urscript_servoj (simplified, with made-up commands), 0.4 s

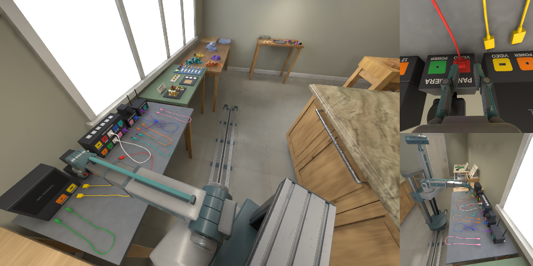R joints -19 87 91 91 4 -57 -8, 758 263 78, 45 22 -87, -44 90 0, 28. Torso joints 655. Base. Camera 7 109 805, 45 -52 -73, -76 -65 0
servoj([-0.3382, 1.5232, 0.091, 0.091, 0.0715, -1.0023, -0.1347])
rq_move(180)
set_torso([0.655])
set_base([0.000, 0.000, 0.0000])

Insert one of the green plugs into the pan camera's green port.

servoj([-0.4973, 1.5323, 0.074, 0.074, -0.0634, -1.0110, 0.1324])
set_base([0.000, 0.000, -0.0002])
